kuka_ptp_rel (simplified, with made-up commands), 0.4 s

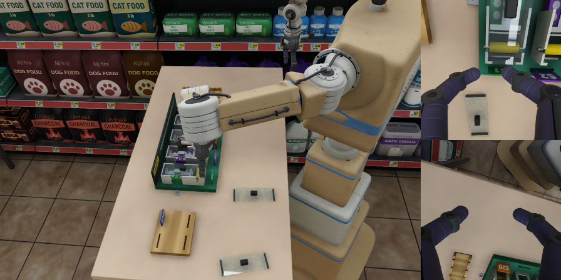R joints 102 25 -111 117 -70 2 46, 326 -188 177, 0 0 -100, -71 71 0, 54, tips 0 -36 146, 0 35 146. L joints 95 58 -122 112 -62 -11 -94, 333 385 107, 6 2 -100, 57 -82 2, 25, tips 0 21 146, 0 -21 147. Torso joints 641. Base. Camera -189 956 1051, 44 -53 -72, -80 -59 -6

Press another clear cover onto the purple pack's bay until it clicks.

R: PTP_REL {A1 0.42, A2 0.13, A3 0.20, A4 0.09, A5 -0.17, A6 0.50, A7 -0.01}
R: GRIP(54.1)
L: PTP_REL {A1 -1.46, A2 22.86, A3 -0.30, A4 3.20, A5 -1.10, A6 1.72, A7 -15.92}
L: GRIP(25.6)
SET_torso({t1 -3.1})
